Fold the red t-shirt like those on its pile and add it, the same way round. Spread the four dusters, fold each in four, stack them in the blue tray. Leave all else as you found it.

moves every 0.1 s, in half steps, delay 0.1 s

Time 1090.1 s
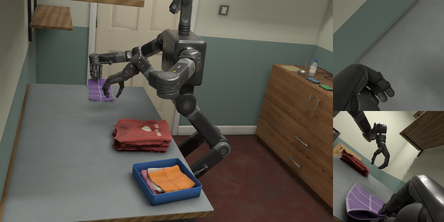C524 R420689765519570431519428433000t515539626i522551626m503550626r487547622l473549610e475659831 L454670661493600500600507507031t515476624i521431625m504431625r487430622l472428609e519624591

R506474485520500505500e499470521
R506474482520500505500t503526490
R507474481520500505500
R508476479522500506500
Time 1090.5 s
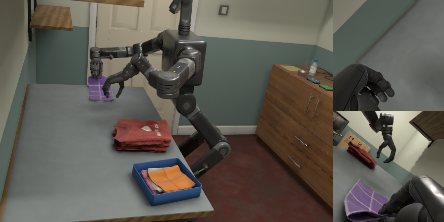C524 R420684762516580443521441422000t514539626i522551626m503550626r487547622l473549610e474652835 L454670661493600500600507507031t515476624i521431625m504431625r487430622l472428609e519624591

R506476478522502506500
R506476478521502508500
R506478478524500507500
R507478476524500507500
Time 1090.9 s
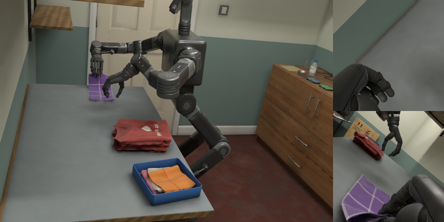C524 R421680758512589456523455414000t514539626i522551626m503550626r487547622l473549610e473648836 L454670661493600500600507507031t515476624i521431625m504431625r487430622l472428609e519624591

R508476475524500507500
R508478475524500507500
R509480473524500507500
R510482471524500507500
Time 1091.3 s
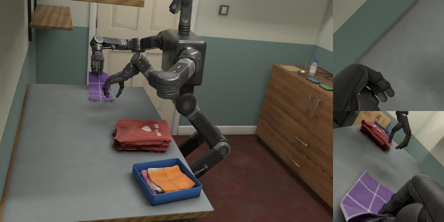C524 R422676754507596472525471408000t514539626i522551626m503550626r487547622l473549610e469645835 L454670661493600500600507507031t515476624i521431625m504431625r487430622l472428609e519624591

R508484470524500507500
R508486470524500507500
R509490468524500507500
R509490468524500507500
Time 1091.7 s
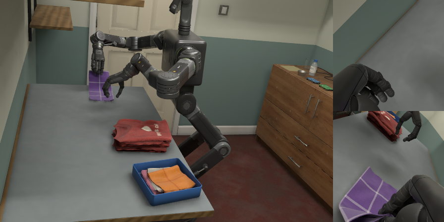C524 R424674749503599489526489404000t514539626i522551626m503550626r487547622l473549610e463643830 L454670661493600500600507507031t515476624i521431625m504431625r487430622l472428609e519624591

R510492467524500507500
R511492465524500507500
R512492463524500507500e463484460
R511494462524500507500
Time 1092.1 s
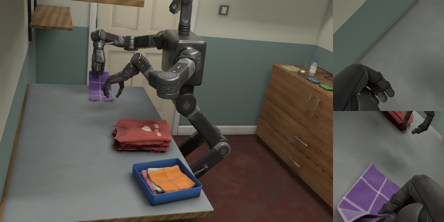C524 R425672742498600506526506404000t514539626i522551626m503550626r487547622l473549610e456641823 L454670660493600500600507507031t515476624i521431625m504431625r487430622l472428609e519624591

R512496460524500507500
R514504457522500506500
R514510453520500505500
R515518451518500506500
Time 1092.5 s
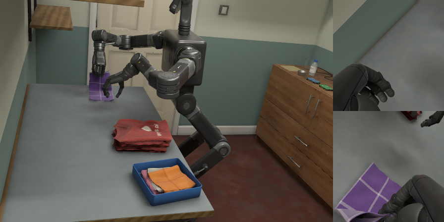C524 R427673735494597522525523406000t514539626i522551626m503550625r487547622l473549610e449640812 L454670660493600500600507507031t515476624i521431625m504431625r487430622l472428609e519624591

R515524451518500506500
R515528455516498505500
R513526459514498504500
R511526465511500504500
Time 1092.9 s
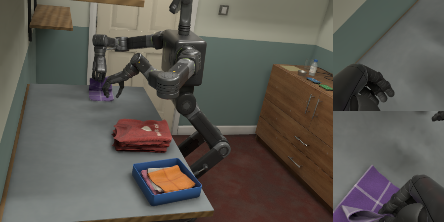C524 R429678725491594534525535410000t514539626i522551626m503550625r487547622l473549610e445641801 L454670660493600500600507507031t515476624i521431625m504431625r487430622l472428609e519624591

R510526467510500503500
R510528471510500503500
R509526473508500502500
R510524476505500503500
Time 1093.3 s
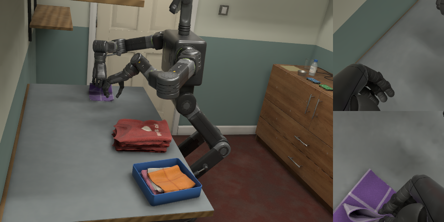C524 R431684719489590541524543413000t514539626i522551626m503550625r487547622l473549610e443643792 L454670660493600500600507507031t515476624i521431625m504431625r487430622l472428609e519624591

R507520481503500502500
R506512490
hold
hold
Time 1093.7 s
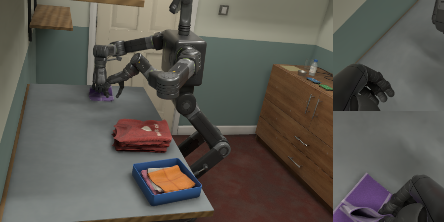C524 R432687715489589543524545414000t514539626i522551626m503550625r487547622l473549610e443644789 L454670660493600500600507507031t515476624i521431625m504431625r487430622l472428609e519624591

hold
R502498501
R502500501502500501500
R503504495505502503500
R503510490508502502500
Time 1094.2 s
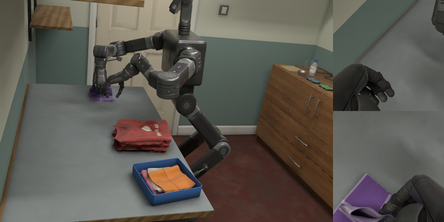C524 R432688715488589544524545414000t514539626i522551626m503550625r487547622l473549610e443644789 L454670660493600500600507507031t515476624i521431625m504431625r487430622l472428609e519624591

R505514487511504504500
R505512487513504505500
R504510489514502504500
R503508490516500505500
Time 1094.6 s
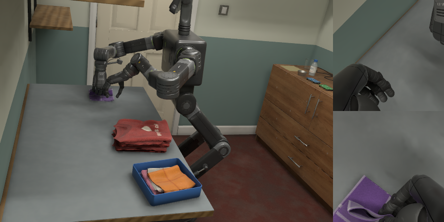C524 R433690712487585552520553418000t514539626i522551626m503550625r487547622l473549610e442644781 L454670660493600500600507507031t515476624i521431625m504431625r487430622l472428609e519624591

R502506492518500506500
R504504493518500506500
R505504496519500504500
R505502496519500504500
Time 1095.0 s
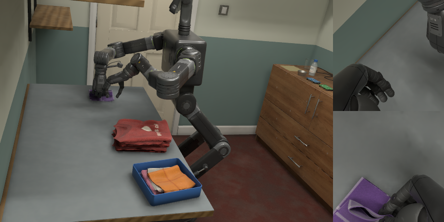C524 R433692711485577562518564425000t514539626i522551626m503550625r487547622l473549610e442643774 L454670660493600500600507507031t515476624i521431625m504431625r487430622l472428609e519624591

R502502497518500506500e497482466
R502502497516500505500
R501500498516500505500e497476470
R503500499514500504500
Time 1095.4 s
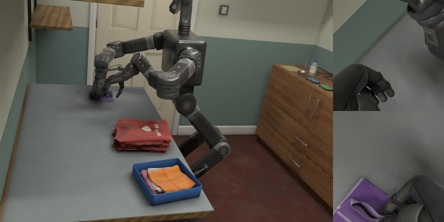C524 R433692710483568571516573434000t514539626i522551626m503550625r487547622l473549610e441639767 L454670660493600500600507507031t515476624i521431625m504431625r487430622l472428609e519624591

R503500499511500504500
R503500499510500503500
hold
hold
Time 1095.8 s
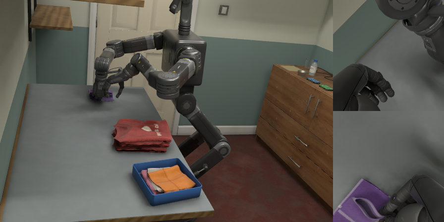C524 R433692710481562576514579440000t514539626i522551626m503550625r487547622l473549610e441638763 L454670660493600500600507507031t515476624i521431625m504431625r487430622l472428609e519624591

R501498503500500500500
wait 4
R502500504
hold
hold
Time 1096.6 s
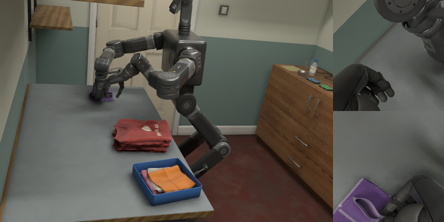C524 R433693710481561577514579440000t514539626i522551626m503550625r487547622l473549610e441638763 L454670660493600500600507507031t515476624i521431625m504431625r487430622l472428609e519624591

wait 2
R502496497500498500500
R502496492m501494497
R503494495t502519493i498491496m501497498r500502500l500503500
R501494503t501510496i498496498m501499499r500503500l500504500
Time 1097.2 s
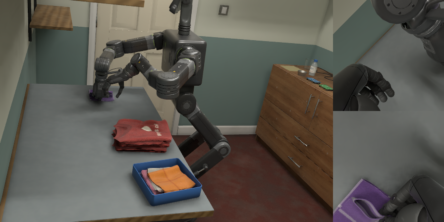C524 R433692709481561576515579440000t514539626i522551626m503550625r487547622l473549610e441638762 L454670660493600500600507507031t515476624i521431625m504431625r487430622l472428609e519624591

R500492507t501498499i499506500m500506500r501506499l500508500
R499492509t501501499i499500499m500501500r500505500l500505500e495488504
R500490507t501495499i499505499m500507500r500508500l500506500e494484503
Rt501488499i499511498m500510500r500508500l500510500e496482500
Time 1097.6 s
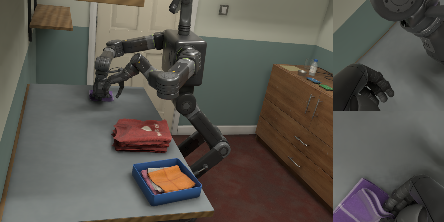C524 R433691710481561576515579440000t515539625i521555626m504554625r488552621l473556610e441637763 L454670660493600500600507507031t515476624i521431625m504431625r487430622l472428609e519624591

R502494497t501487499i499512499r500508500
R504496489t500493500i500507500r500508500e500484484
R508498482i500501501l500503500e502488478
R508498479t499501501r500503500
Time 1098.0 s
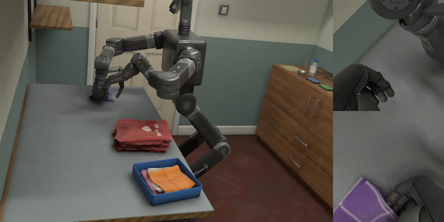C524 R434690708480561577515579441022t515528624i521566625m504564625r488563622l473565610e440633761 L454670660493600500600507507031t515476624i521431625m504431625r487430622l472428609e519624591

R506498478
R508496479t500501500
R507496481
R507494481
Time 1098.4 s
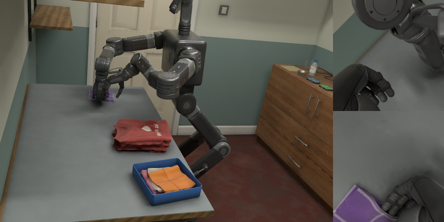C524 R435690704481561577515579441020t515529624i521564625m504564625r488565622l473566610e442633756 L454670660493600500600507507031t515476624i521431625m504431625r487430622l472428609e519624591

R504496489
hold
hold
hold
